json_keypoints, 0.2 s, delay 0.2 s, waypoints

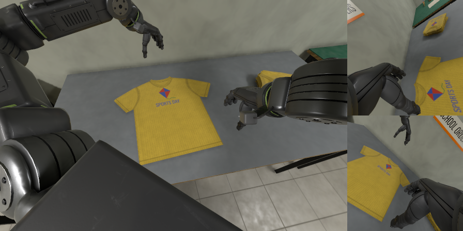R 384 1 258, 0 -1 -100, 78 63 0, 70, tips 13 0 105, 18 82 106, 3 83 105, -10 84 102, -23 84 88. L 524 366 267, 1 2 -100, -97 23 0, 73, tips 13 3 105, 18 -83 106, 3 -83 105, -10 -84 102, -23 -84 88. Base. Head 30 55. Camera 116 37 561, 49 29 -82, 50 -87 0
{"right": {"points": [384.1, 2.4, 377.7, 349.5, -26.6, 257.8, 419.4, 29.4, 257.6], "thumb": [13.0, 0.3, 105.3], "index": [17.6, 81.8, 105.7], "middle": [3.4, 83.2, 105.2], "ring": [-10.3, 83.6, 102.2], "little": [-23.5, 83.8, 88.0]}, "left": {"points": [523.4, 364.2, 387.2, 479.1, 377.3, 267.0, 569.8, 355.6, 267.4], "thumb": [13.0, 2.5, 104.8], "index": [17.6, -83.4, 105.8], "middle": [3.5, -83.3, 105.1], "ring": [-10.3, -83.5, 102.1], "little": [-23.4, -84.4, 87.5]}, "base": [0.0, 0.0, 0.000], "head": [0.523, 0.960]}

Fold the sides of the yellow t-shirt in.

{"right": {"points": [336.5, 68.4, 335.8, 312.2, 30.8, 216.0, 359.9, 105.4, 215.6], "thumb": [12.9, 0.5, 105.2], "index": [17.6, 80.5, 105.9], "middle": [3.4, 79.6, 105.2], "ring": [-10.4, 81.1, 102.2], "little": [-23.4, 81.0, 89.7]}, "left": {"points": [528.7, 401.6, 341.5, 489.3, 419.7, 221.3, 572.2, 390.4, 221.9], "thumb": [13.0, -0.4, 104.9], "index": [17.6, -80.5, 106.1], "middle": [3.5, -79.5, 105.1], "ring": [-10.3, -80.9, 102.1], "little": [-23.3, -82.8, 88.4]}, "base": [-0.3, 0.2, 0.000], "head": [0.512, 0.961]}
